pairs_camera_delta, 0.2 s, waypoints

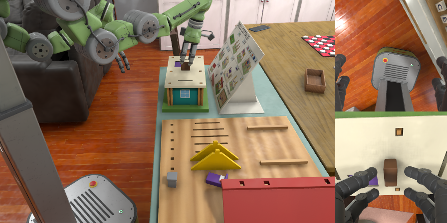R 82 -230 1209, -20 80 57, -7 57 -82, 39, tips 18 -27 146, 18 27 147, -18 28 147, -18 -27 146. L -256 -219 1303, 4 82 57, 82 30 -49, 126, tips 18 74 147, 18 -74 147, -18 -74 147, -18 74 147. Base. Camera 679, -4 -82 -57

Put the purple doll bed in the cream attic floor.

R: position x=+2 y=-2 z=-20 rotation rx=+0.1 ry=+1.9 rz=+1.7 grip=+1 index index_x=+0 index_y=+0 index_z=+0 middle middle_x=+0 middle_y=+0 middle_z=+0 ring ring_x=+0 ring_y=+0 ring_z=+0 | base forward=+0 left=+0 turn_left=+0.0
